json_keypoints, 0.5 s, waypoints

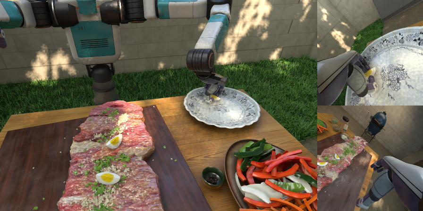R 587 -146 1112, 0 0 -100, 100 0 0, 93, tips 15 -10 122, 21 103 119, 4 105 123, -13 105 119, -28 101 98. L 404 446 805, 0 0 -100, 56 -83 0, 4, tips 17 -29 103, 18 -64 105, 6 -33 80, -8 -30 72, -17 -31 63. Camera 1031 99 1250, -81 16 -57, 20 98 0
{"right": {"points": [587.4, -145.7, 1231.8, 530.7, -145.7, 1111.8, 643.8, -145.6, 1111.7], "thumb": [14.8, -9.7, 122.0], "index": [21.3, 103.4, 119.1], "middle": [3.9, 105.1, 122.9], "ring": [-12.5, 105.4, 119.5], "little": [-28.4, 101.5, 98.4]}, "left": {"points": [403.7, 445.8, 924.7, 410.5, 435.5, 804.8, 396.7, 455.7, 804.7], "thumb": [17.4, -28.8, 103.4], "index": [18.1, -63.8, 104.6], "middle": [6.4, -32.8, 79.6], "ring": [-8.5, -29.5, 72.4], "little": [-17.0, -30.7, 63.3]}}

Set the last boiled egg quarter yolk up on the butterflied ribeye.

{"right": {"points": [587.5, -145.6, 1231.6, 530.8, -145.7, 1111.7, 643.9, -145.6, 1111.6]}, "left": {"points": [403.7, 446.1, 951.0, 409.2, 437.3, 831.0, 397.7, 454.3, 831.0], "thumb": [17.6, -32.5, 102.3], "index": [19.3, -57.9, 102.4], "middle": [6.5, -32.4, 73.3], "ring": [-8.4, -28.8, 67.3], "little": [-16.6, -30.7, 59.6]}}
